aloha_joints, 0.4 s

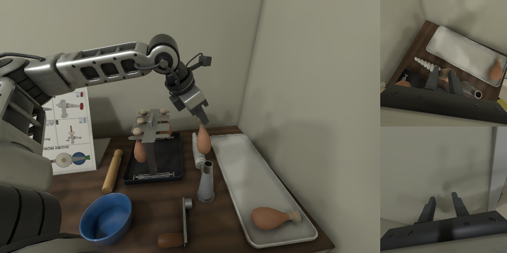R joints 28 144 59 116 -59 105 93, 198 -230 511, 78 -46 -43, -59 -77 -25, 40. L joints 119 71 -102 119 -90 72 18, 458 260 194, 49 -18 -86, -50 -86 -11, 24. Torso joints 337. Base. Head 36 32. Camera 113 53 412, 69 50 -53, 59 -81 0
[2.069, 1.235, -1.774, 2.081, -1.565, 1.249, 0.318, 0.22, 0.496, 2.510, 1.038, 2.033, -1.028, 1.839, 1.631, 0.36, 0.337, 0.000, 0.000, 0.000, 0.629, 0.559]

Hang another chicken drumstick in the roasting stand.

[2.060, 1.392, -1.786, 2.093, -1.675, 1.316, 0.267, 0.20, 0.496, 2.510, 1.038, 2.032, -1.028, 1.839, 1.630, 0.36, 0.337, 0.000, 0.000, 0.000, 0.629, 0.559]
